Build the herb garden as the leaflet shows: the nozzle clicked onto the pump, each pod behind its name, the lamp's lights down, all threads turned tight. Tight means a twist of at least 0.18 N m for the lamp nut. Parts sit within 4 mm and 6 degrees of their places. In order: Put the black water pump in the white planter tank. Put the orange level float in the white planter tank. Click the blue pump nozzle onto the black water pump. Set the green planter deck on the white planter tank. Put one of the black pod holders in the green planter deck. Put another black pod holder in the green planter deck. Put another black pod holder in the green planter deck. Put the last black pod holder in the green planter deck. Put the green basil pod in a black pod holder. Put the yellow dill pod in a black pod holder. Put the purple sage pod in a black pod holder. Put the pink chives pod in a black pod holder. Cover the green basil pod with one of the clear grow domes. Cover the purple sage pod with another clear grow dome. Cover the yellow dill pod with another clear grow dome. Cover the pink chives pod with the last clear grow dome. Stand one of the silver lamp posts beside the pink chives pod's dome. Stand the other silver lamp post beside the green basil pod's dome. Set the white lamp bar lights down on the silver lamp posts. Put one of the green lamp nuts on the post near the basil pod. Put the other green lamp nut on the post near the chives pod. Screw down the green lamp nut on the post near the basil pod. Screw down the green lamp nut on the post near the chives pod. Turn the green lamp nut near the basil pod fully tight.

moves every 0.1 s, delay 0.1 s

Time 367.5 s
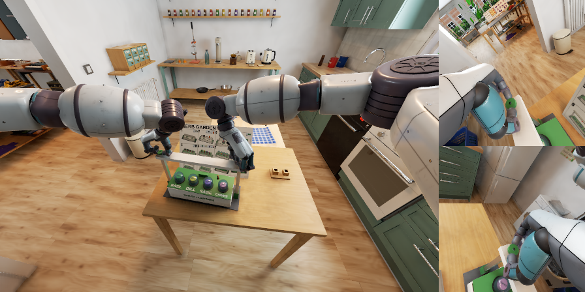C541 R524616350500600499555500417011t524535633i526578635m509555592e597528322 L436614369499600501597501477011t524465633i526422635m509446592e367531310

R499499501500515500500t501507497i501494497 L499501500499515499500t501494497i501506497
R499499501500532500500t501508497i502492497m500500496e514504495 L498500501500531499500t500493498i501507498m500500496e478497477
R499499501500546500500m500500496 L498500501500546499500i501507498m500500496
R499499501500553500500m500500496e533505486 L499499500500553499500t500493498m500500496e461502454
R500499501500554501500m500500496e539503481 L499500500501555499500t500492498i501508497m500500496
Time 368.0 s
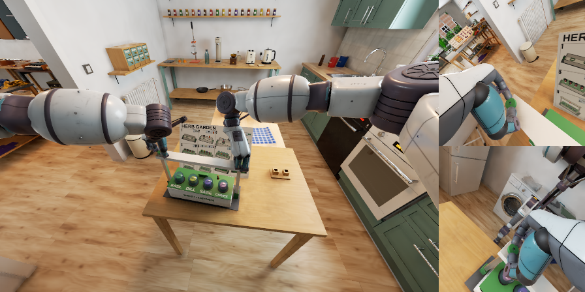C541 R523615351501600500496500400008t524537632i527577635m509554585e606530318 L436614369499600499565500424008t525463632i526423635m509447585e355531297

R500499502500552501500i500493497m500500496e541501478 L499500501501553499500m500500496
R500499502500550501500e541499476 L500500501501549499500m500500496
R501500502500545502500m500501497 L500500501501545498500
R501499502501540502500e535495475 L500500501500540498500m500499498
R501499501500537501500 L500500501500537498500
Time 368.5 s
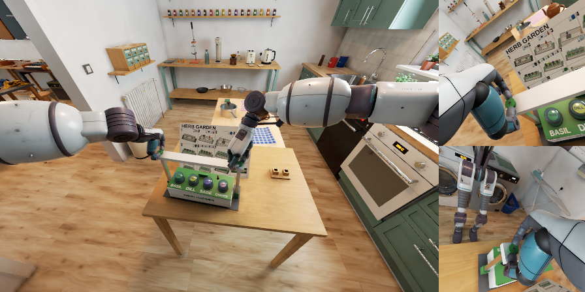C541 R523615352501600500426500433008t525537633i526577635m509555580e622530309 L435614370498600500491500400008t524463633i526423635m509447580e343535278

R501499501500535501500e525488478 L500500502500535498500
R500500501500532501500 L500501501500532498500m500498499
R500498501501529501500e517482482 L501500501500529499500
R501499500501529501500 L501500501500529499500e503496505
R501499500501529501500 L501500501500530499500
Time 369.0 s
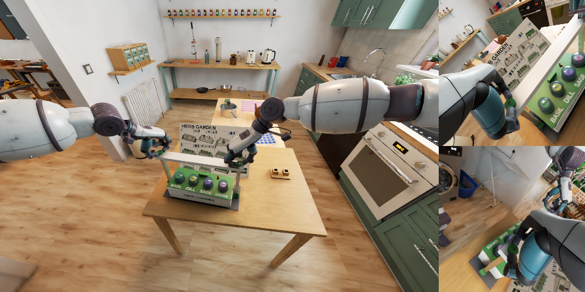C541 R524615352501600499400501493009t525537633i526577635m509555580e635521297 L436614370499600500432500427009t524463633i526423635m509444579e340535272

R501499500501530501500e500463488 L501500501500530500500e504506509
R500500500500530500500 L501501500499530500500e505514513
R499499500500526500500 L501500500499527499500
R499499500501518500500 L501500501500519499500
R499499500501512500500 L501500500500513500500
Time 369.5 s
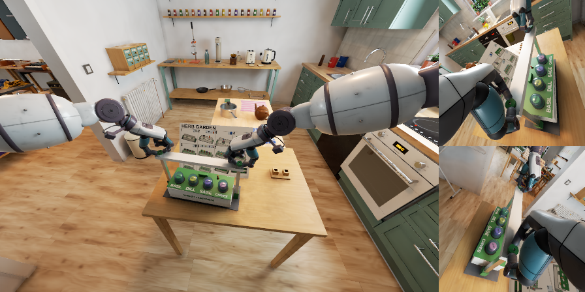C541 R524615352500600500408500540009t524537633i526576635m509555580e629498293 L436614371500600501406500466009t524463633i526424635m509444579e343539278

R500499500500510500500 L501500499500510501500
R501499500500510499500e469464502 L501500499500510501500
R500499500500510499500e475472501 L501500500500510500500
R499499500500510499500e486484500 L500500500500510500500
R500501499500510499500 L501500499499510500500
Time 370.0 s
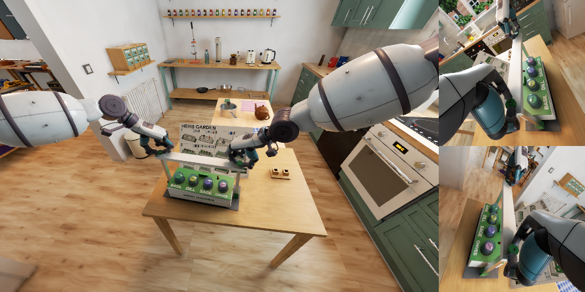C541 R524615352499600499417500556009t524537632i526576635m509555580e618484293 L437615371500600501401501485009t524463633i526424635m509444579e345539282

R500498501501510499500 L502499500500510501500
R501501501500510500500 L501502499499510501500t501493497i501507497
R501500502500510500500 L501500500500509501500t501492497
R501500501500515499500 L501500500500515500500
R500500500500526499500e523536500 L500500500500526500500
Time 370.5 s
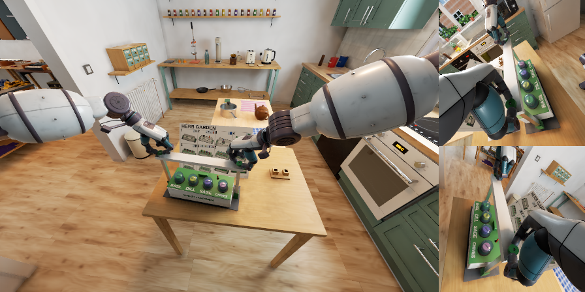C541 R524615352500600499430500572009t524537632i526577635m509555580e628496292 L437615371500600501400500506009t524463633i526424635m509444579e347540287

R501499500500535500500 L501500499500534501500e520499530
R502499501501541500500 L502500499500540501500
R502499500501547499500e484516521 L502500499499547501500e531497540
R501500499500552499500e468507530 L501501499499551502500
R499500499500554499500e456503535 L500500499500554502500e536492539
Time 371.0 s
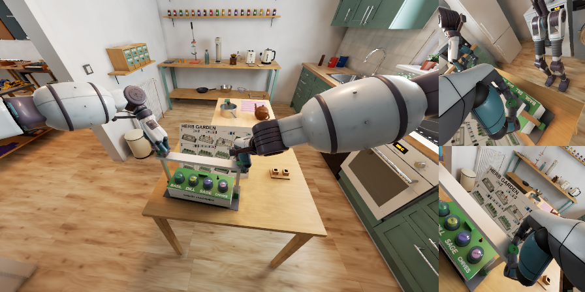C541 R525615352498600499501501600009t524537633i526577635m509555580e626508299 L437615370501600501432500574009t524463633i526424635m509444579e360539304

R499500498500555498500e450503536 L499501498500555502500e535490535
R500500497500555498500 L500500498499555502500
R500500497500555498500e451510531 L500500498499555502500e528492524
R500501497499555498500 L500500498500555502500
R499500497498550498500e464513521 L499499498501550502500e516485511
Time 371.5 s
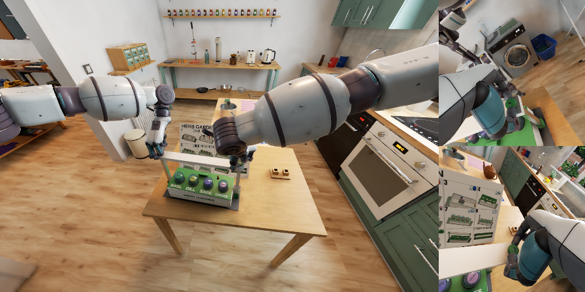C541 R525615351498600501585501553009t524537633i526577635m509555580e604512315 L438614369502600500526499597009t525463633i526424635m509444579e375536317

R498500497498539498500 L498500498500539502500e512479507
R498499497498526498500e479498508 L499499498500526502500
R499500497498512498500 L499500498501512502500
R500499499499503499500
L499500500t500495498i501505497
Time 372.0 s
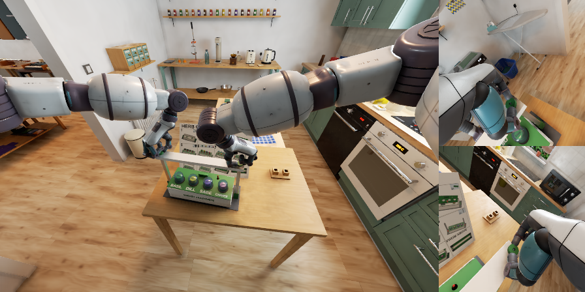C541 R525615350500600500599500515009t524537633i526577635m509555580e596514319 L437615368500600500562500578009t525463633i526424635m509444579e378530319

Lt500497499i500503498
hold
Rt501506498i501494497m500501499 Lt500497499i500503499
R499500500500501500500t500502499i500498499m500500499 L500500500500501500500t500499500i500501500
R499500500500502500500t500499500i500501500m500499500 L500500500500502500500t500501500i500501500
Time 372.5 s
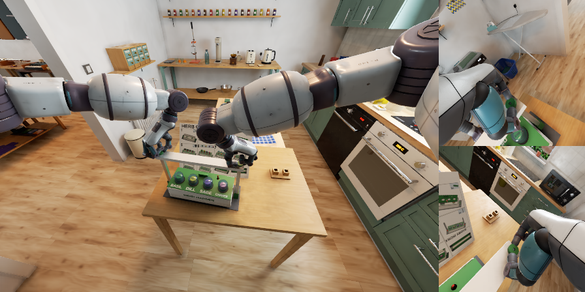C541 R525615350500600500599500514009t524537633i526577635m509556579e596514319 L437615369500600501563500578010t525463633i526423636m509444579e378530319

R500500500500503500500m500499501 L500500500500503500500i500500499
R500499500500503500500t500499500 L500500500500503500500t500501500i500499500
R500499500500501500500t500499500i500500499 L500500500500501500500t500501500i500499500
R500500500500498500500t500497500i500502500 L500500500500498500500t500503500i500497500
R500500500500492500500t500495500i499504500 L500500500500491500500t500504500i499495500e500499500
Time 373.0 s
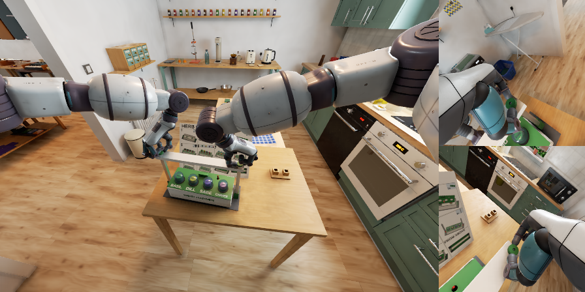C541 R525615350500600500599500512012t524534633i526579635m509555580e596514319 L437615368500600500564500577013t525466633i526421636m509444579e378530319

R501499500500484500500t500497500 L500500500500483500500m500501503
R501499501500469500500t501500500i499503500m500500505e514487491 L501499501500469500500t499500500m500502508e496503497
R501499501500455500500t500502500m500500507 L501499501500456500500t500499500m500502509
R501498501501448500500i500501500m500499509e534484479 L501499502500448500500m500500508e484507488
R501499500501446501500m500500507e542487474 L500500501500446499500m500500506
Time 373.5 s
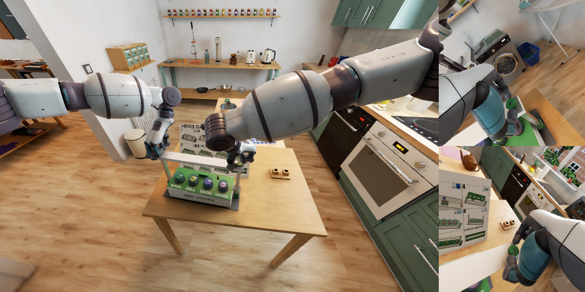C541 R525615351501600499573500568016t524532633i526584635m509554587e605508313 L438614369499600501507499600016t524468633i525417636m509446588e375532317

R501498501500446501500m500500505 L500499502500446499500
R501498501500446501500e550496466 L499499502500446499500e469505472
R500499502501446501500m500500502e550496464 L499500502500446499500m499500501
R500499502501446501500 L499499502501446498500
R500500501500450502500e533496471 L498500501501450498500e466504460
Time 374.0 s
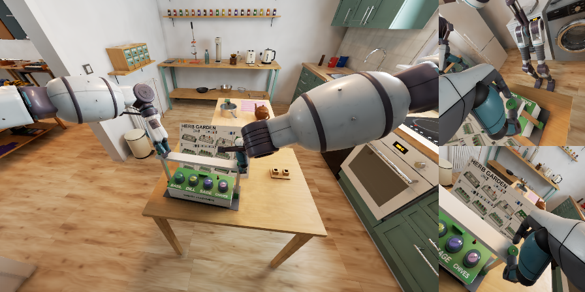C541 R525615351502600500493501600016t524533633i526584635m509554592e623505301 L438614370498600500427498568016t524468633i525417636m508446592e363534306

R500500501499455502500 L498500500501455498500
R499499502499463502500e502477487 L499499501501463498500
R499499503500475502500 L498500501501475499500
R499499502500485501500 L499500501501485499500
R500501501499490501500 L500501500500490499500
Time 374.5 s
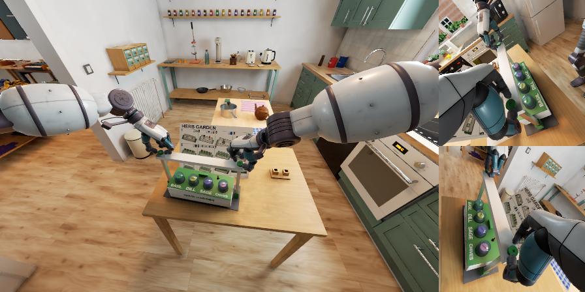C541 R525615352501600500431501573016t524533633i526584635m509554593e629496292 L437614371499600500400499506016t525468633i525416636m508446592e349535288

R500500501500491501500e484479502 L500500500501491499500
R500500500500490500500e480476503 L500500500501490500500
R499500499499490500500e476475503 L499499500500490500500e497498494
R499499501500490500500e479479503 L499499500500490500500e498498496
R500502501500490500500e492494502 L499502499500490500500
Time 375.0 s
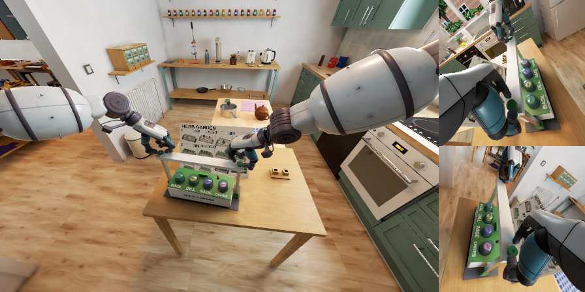C541 R525615352500600500419500559016t524533633i526584635m509554593e619485293 L437615371499600499401499488016t525468633i525416636m508446592e346535285

R500500502500490500500 L500499500501490499500
R500500501500490500500 L501499500501490499500
R501501499499486500500 L501501500500486500500
R501500500500481500500 L500499500500481501500
R501500500500477500500 L499500500500477501500
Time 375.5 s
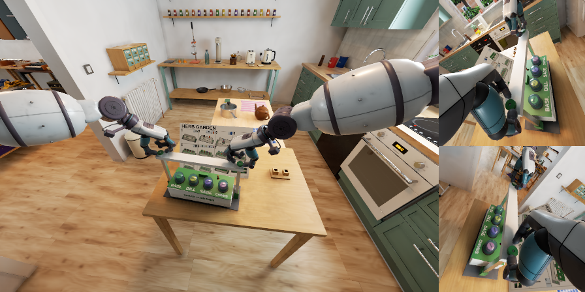C541 R524615353500600500409501541016t524533633i526584635m509554593e629498293 L437615371500600500405500468016t525468633i525416636m508446592e344535281

R500500500500476501500e517549503 L498500500501476500500
R499500500499475501500 L498500499501475500500
R498501500500473500500 L498500499500473500500
R498500501500471500500e492526514 L499499500500472500500
R499501500500470500500 L500500500500471500500
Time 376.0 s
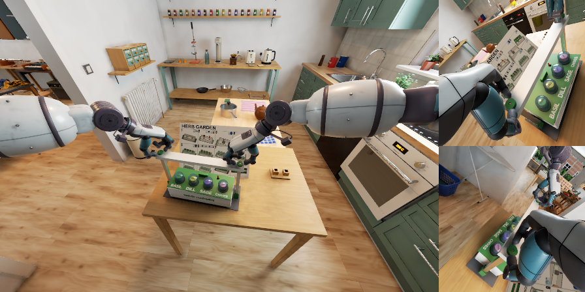C541 R524615352500600500401500490016t524533633i526584635m509554593e636525296 L436614371499600500434499425016t525468633i525416636m508446592e340535273

R499501500500469500500 L500500500501469500500
R498501500500468499500e478514521 L499501499501467500500
R498500500500467499500 L498500499501467500500
R498500500500464499500 L498500499500465501500
R499503499499460498500 L499502498500460501500e514493527
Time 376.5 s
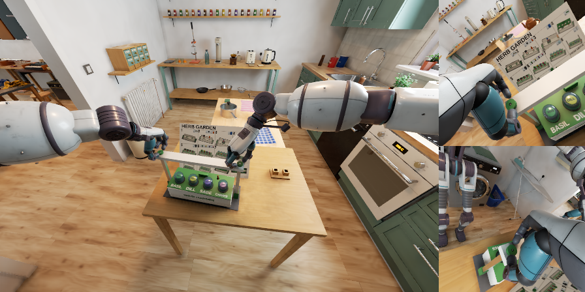C541 R523615352498600500420499440016t524533633i526584635m509554593e629532304 L435614371500600500481500402016t525468633i525416636m508446592e341536274

R499501500500456498500 L500501499500455501500
R499501500501452498500e458501526 L500500499500451501500e528488545
R499501499501448498500e455489524 L500500499499448502500
R499501499501446498500e455484522 L501501498499446502500
R500502498500448498500e462487517 L501502497499448502500
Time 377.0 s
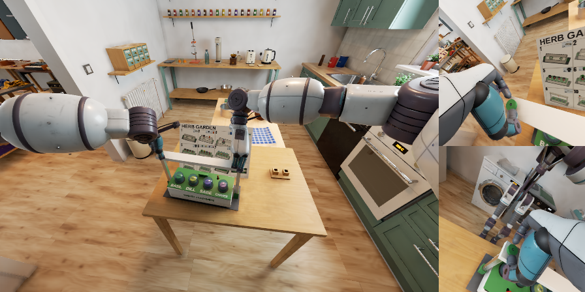C541 R523615351498600500504500400016t524533633i526584635m509554593e607533318 L435614370502600501571500429016t525468633i525416636m508446592e355530297

R500501499501457498500 L502501498499457502500
R501500499501469498500 L503500498498469502500
R501500499501483498500 L502501497498483502500
hold
hold
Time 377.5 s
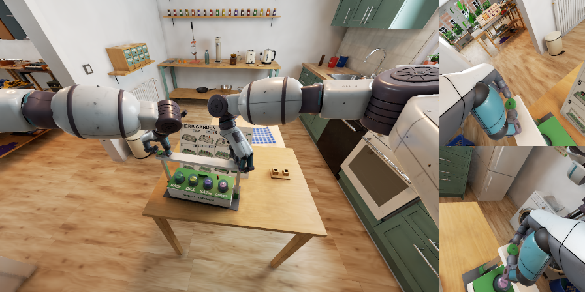C541 R523615350499600499550500413016t524533633i526584635m509554593e599532321 L436614369500600502595501470016t525468633i525416636m508446592e365531308

hold
L500501500499500500500
hold
Rt500503500i500497500 Lt500496500i501504500
R501500500t500505500i500495500 Lt500495500i501506500
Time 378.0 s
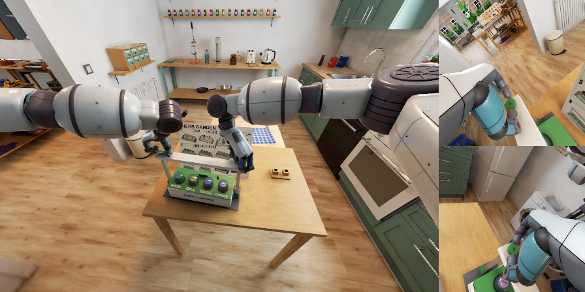C541 R523615351500600499550500413015t524533633i526583635m509554593e599531321 L436614369500600500595500470015t525467633i526417636m508446592e366531309

hold
Ri501495500 Lt499500500i500506500
Rt500497500i500499500 Lt500500499i500503498
Rt500500499i500498499m500500499 Lt500496498i501505497m501500497
Rt501504498i501495497m500500496 Lt501492497i501506496m501500496
Rt501507498i501493497 Lm500500496
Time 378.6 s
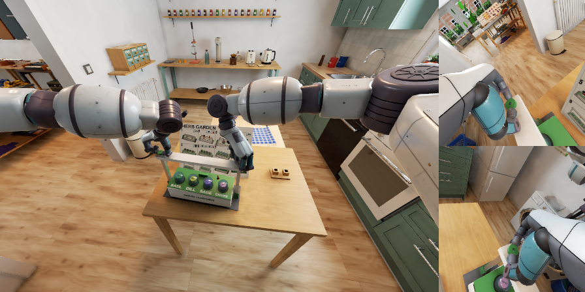C541 R523615351500600500549500413010t524536633i526578635m509554592e599531321 L436615369500600500595500470010t524465633i526423635m509446591e366531309

Rm500500496 Lt500492497i501508497m500500496
Rt500507498i501493498m500500496 Lm500500496
Rm500500496 Lm500500496
Rt500508497i501492497m500500496 Lt501492497m500500496
R500501500500503500500t501508497m500500496e500497500 L500500500500503500500
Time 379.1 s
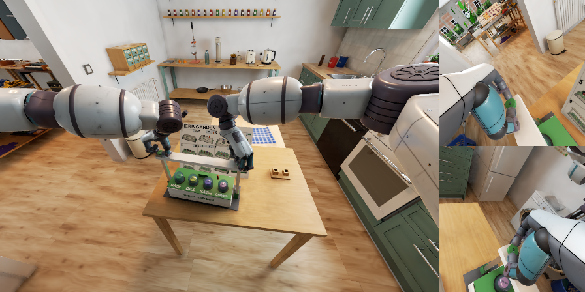C541 R523615351500600500549500413008t524537633i526576635m509554585e599531321 L436615369500600500595500470009t524463633i526423635m509446584e366531309

R500501500500510499500m500500496 L500500500500509500500m500500496e495496495
R499501500500523499500 L499500500500522500500
R499501501500539500500m500501497e520507492 L498500501500539500500e473499470
R499500502500549501500 L498500501500550499500m500498499
R500500502500553501500e537505482 L499499501500554499500e461506449
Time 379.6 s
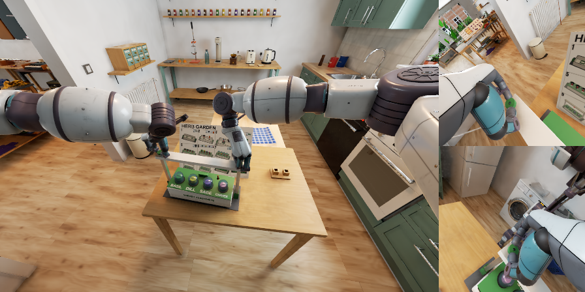C541 R523615351501600500509500400007t524538632i526576635m509555580e606533318 L436614369499600500575501434009t524463632i526423635m509446579e356530298

R500501501500552501500 L499500501500553499500
R500500502500550501500e540499476 L500499501500550498500
R500501502500547502500 L500500502500546498500
R501500502500542502500e535495475 L500500502501541498500
R501500501500538502500 L500500501501538498500
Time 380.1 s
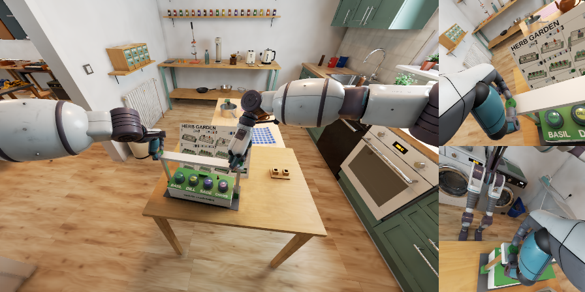C541 R523615352502600500433501426008t524537632i526576635m509555579e622533309 L435615370498600499502499400009t524463633i526423635m509444579e344534280

R501500501501535501500e527490478 L500499501500536498500
R500500501501533501500 L500500502500533498500e496500491
R500500501500531501500 L501500502500531498500
R501500501500529501500 L501499502500529499500
R501501500501529501500e511478485 L501500502499529499500
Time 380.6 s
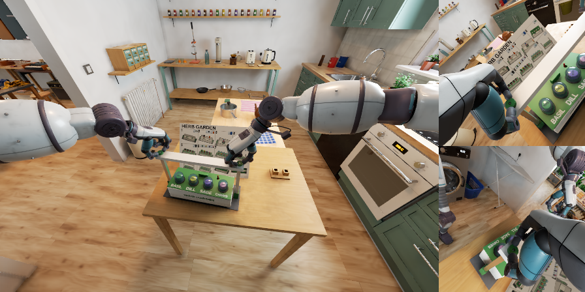C541 R524616353501600499401501486008t523537632i526576635m509555579e636525297 L436615371499600500437499422009t524463633i526423635m509444579e340536273

R501499499501528501500 L501500501500529499500e503507508
R501500499501528501500e498460490 L501500501500528499500e504513510
R500500500501528500500 L501499501500528499500e505515512
R500500500501523500500 L501499501500523500500
R499500500500516500500 L500500500499517500500
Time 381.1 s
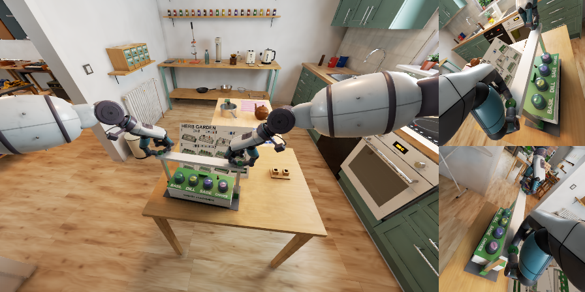C541 R524615352501600500406501533008t523537632i527576635m509555579e634508293 L436615371500600501409500459009t524463633i526423635m509444579e342540277

R500500500500513500500 L501500500499513500500
R501500500501512500500 L502500500500512500500
R501500500500511500500e469464502 L501500500500512500500
R499500499500511500500 L499500500500512500500
R500500500500512499500 L500500500500511501500
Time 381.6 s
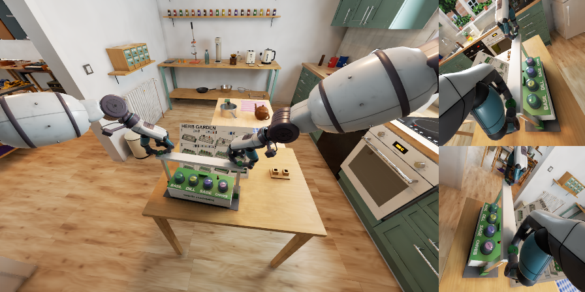C541 R525616352500600500417500556008t523537632i526576635m509555579e620486293 L437615371500600500401500485009t524463633i526423635m509444579e345541282

R501500501500513500500 L502499500500511501500
R503500501500514500500 L502499500499513500500t502493498
R502500501501522500500 L502500500499523500500
R501500500501533500500e520539503 L500500500500533500500e519499529
R501499500501536500500 L501500500500535500500
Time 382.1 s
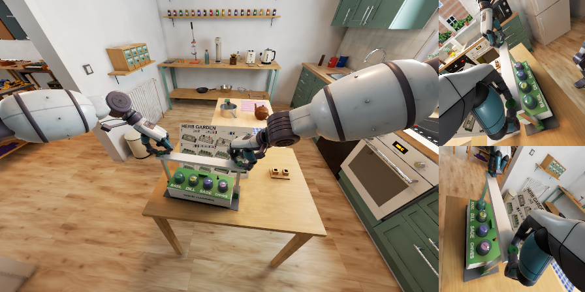C541 R525616352500600499441501580008t523537632i526576635m509555579e632502293 L437615371500600500402500519010t525463633i526423635m509444579e350542292

R500499500501529500500t503508498 L501500500499528501500
R500499500501522500500 L500500500499521501500
R500499499501518500500e489503510 L500500499500518501500
R500500498500517499500 L500500499500518501500e513497516
R500500498500517499500 L500500499499518501500
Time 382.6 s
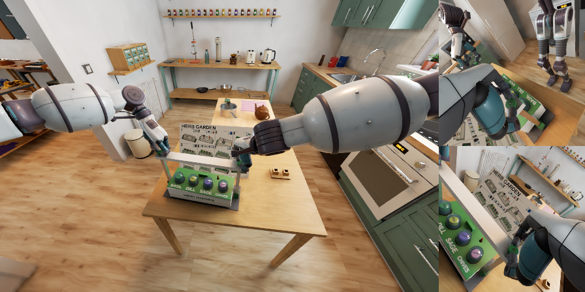C541 R525615352500600500483500599008t524537633i526576635m509555579e629507297 L437615370500600501420500560010t525463633i526423635m509444579e358542301

R500500499500521500500 L501500500499521501500
R500501499500534500500e472502522 L501500499500533501500e522495523
R500501499500546499500e457501531 L501500498500546500500e529490529
R499500498500552499500e451504533 L500500498500552500500
R499501497499554499500e452509531 L500501498499554501500
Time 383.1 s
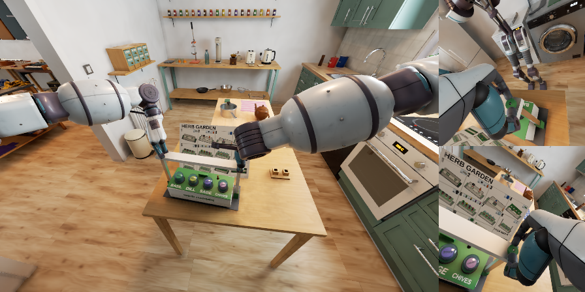C541 R525615352499600500533500594008t524537633i526576635m509555579e618508306 L437615370501600501460499592010t525464633i526423635m509444579e366540310

R499501497499554499500e453506527 L500500498500554502500e524491520
R499501497499551498500e457504522 L501500498500551502500e520480515
R498500497499541498500 L500499498500541501500e514479509
R498500498499530498500 L499499498500530501500e509481504
R499500499499516499500 L499500499500516501500
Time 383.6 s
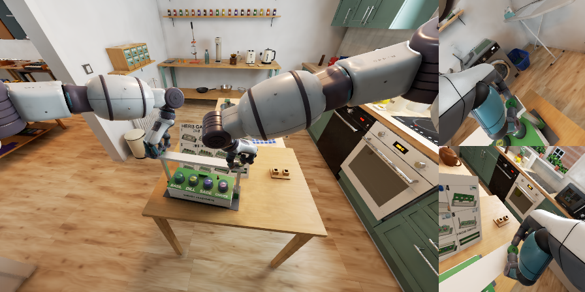C541 R525615350499600501595500531008t524537633i526576635m509555579e599512317 L438615369501600500548500588010t525464633i526423635m509444579e377533319

hold
L500500499
hold
hold
hold
hold
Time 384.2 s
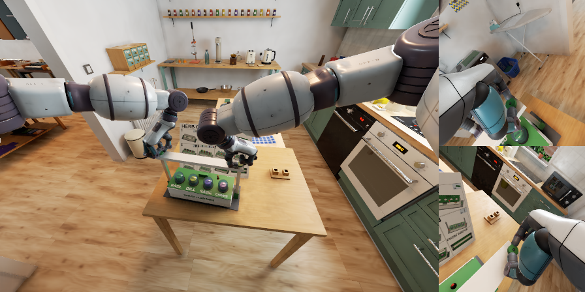C541 R525616350500600500598500518008t524537633i526576635m509555579e596513319 L437615369500600500560500580010t525464633i526423635m509444579e378531319

L500499500
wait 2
R500500500500501500500t502506498i501494497 L500499500501502500500t500494498i501505498
R500500500500503500500t500502499i500498499 Lt500498499i500502499
R500500500500503500500t500499500i500501500 L500499499500503500500t500501500i500499500
R500501500500502500500
Rt501499500i500501500 Lt500501500
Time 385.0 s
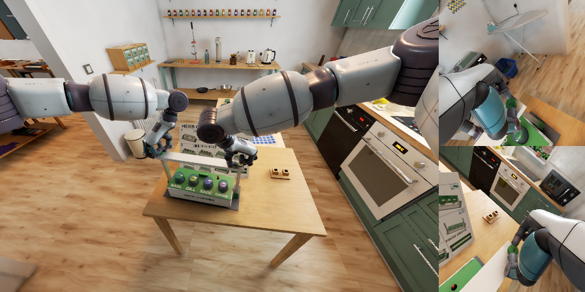C541 R525616350500600500599500514010t524536633i526578635m509555579e596514319 L437615369500600500562500578012t525465633i526422636m509444579e378531319

R500500500500498500500t501499500 L500500500500498500500t500501500i500499500
R500500500500491500500t500496500i499503500 L500500500500491500500t500504499i500497499
R500500500500482500500t500494500i499506499m500499505 L500499500500483500500t500505500i499496499e499500500
R500499501500467500500t500496500i499506499m500500507e514489491 L500499501501469500500t500503500i499496500m500501502
R501499501500453500500t500500501i500503500m500500507 L501499501501457500500t499499500m500501507
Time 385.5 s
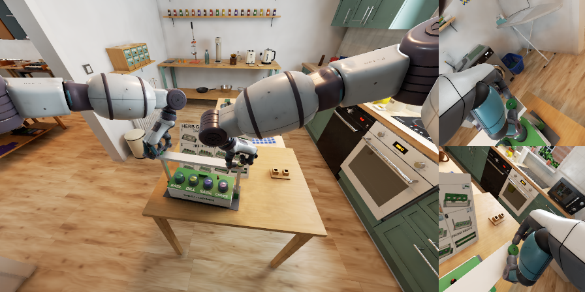C541 R525616350500600499591500541018t524531633i526584635m509555583e599511317 L437614368499600501540500592019t525470633i526417635m509444579e377531318

R501497501501446500500t500502500m500500507e537483477 L501498502500451500500i500499500m500502509e485507488
R501499500501444500500t500502500m500499506e545486472 L501500502500449499500t499498500m500501509
R501498501500444501500i500499500m500500505 L500500502500449499500m500500506
R501499501500445501500e552497465 L499500501500449499500m500499504e471506474
R500499502500446501500 L499499502500450499500
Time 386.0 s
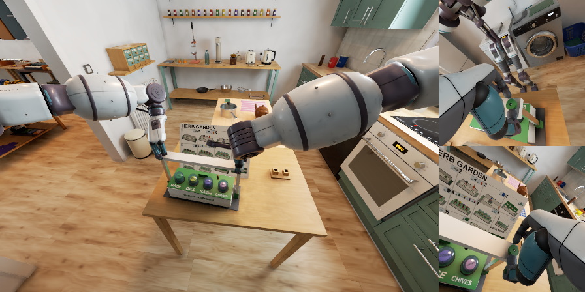C541 R525615351502600499514501599016t524533633i526584635m509554592e621505303 L438614370498600501451499587016t524468633i526417635m509446591e366534310

R500498502500447502500e539495466 L498499502501451499500e468502466
R500499502500452502500 L498500501501456498500m500500501
R499499501500457502500e509480482 L498499501501460498500
R499500501499463502500 L498500501500465498500
R499499503499474502500 L498501501501476498500
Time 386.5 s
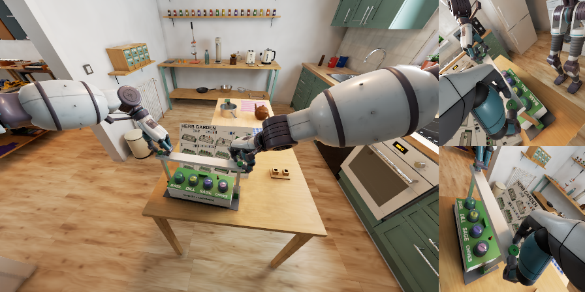C541 R525615351502600500440501580016t524533633i526583635m509555593e630501293 L437614371498600500406498533016t524467633i526417635m509445593e354535296

R499500503500484501500 L499501500501486499500
R500500502500489501500 L500501500501490500500e494499491
R500500500499490500500e478475502 L501500500501491500500
R500500500499490500500e476476503 L500499500500491499500
R500500501500491500500e488489502 L499500500500491499500
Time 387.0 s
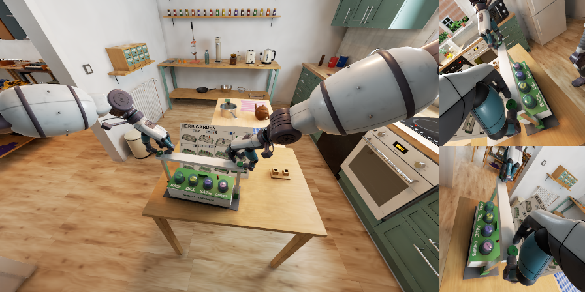C541 R524615352500600500419500558016t524533633i526583635m509555593e619485293 L437614371499600500400499506016t524467633i526417635m509445593e348535288

R499501501500491500500e506509502 L498501500500491500500
R499499501500490500500e524526499 L500499501501490500500
R501501499500489500500 L502500500501490500500
R502503499499489500500 L501503499500491500500
R500498502500487500500 L500497502500489500500
